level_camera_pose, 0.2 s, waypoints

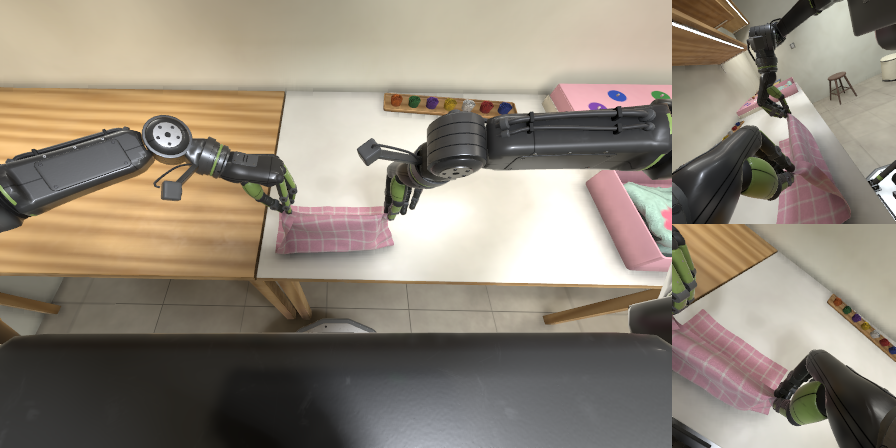R 109 463 278, -10 94 -32, -4 31 95, 0, tips 14 36 125, 20 49 125, 5 51 126, -13 47 122, -28 49 109. L -101 461 284, 34 92 -18, -94 32 -14, 0, tips 14 -39 124, 22 -51 126, 4 -45 123, -13 -47 122, -28 -49 109. Base. Head 0 62. Camera 567, 0 88 47, 100 0 0
R527616319490594468496531595000t500500500i500500500m500500500r500500500l500500500 L475615321534592482406532486000t500500500i500500500m500500500r500500500l500500500 B500500500 E500500

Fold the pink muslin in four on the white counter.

R527619322490594467496533594000t503521492i500491496m500494497 L475619324537591480407534484000t503483494i498511496m500501499l500499500
